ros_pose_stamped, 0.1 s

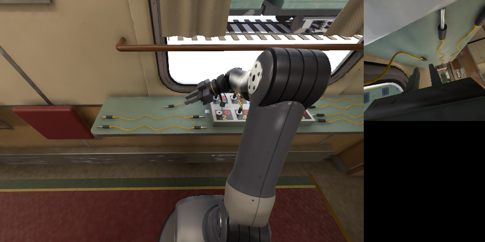R 541 126 61, 9 82 -57, -99 11 0, 26. Base. Head 0 50. Camera 18 153 521, 65 0 -76, 0 -100 0
pose: {position: {x: 0.5406, y: 0.1265, z: 0.0612}, orientation: {x: -0.591, y: 0.660, z: 0.308, w: 0.347}}
gripper: {position: 0.0264}
base: {forward: 0.0000, left: 0.0000, turn_left: 0.000}
head: {pan: 0.000, tilt: 0.865}

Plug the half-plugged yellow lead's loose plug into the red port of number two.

pose: {position: {x: 0.5448, y: 0.1436, z: 0.0535}, orientation: {x: -0.612, y: 0.638, z: 0.323, w: 0.338}}
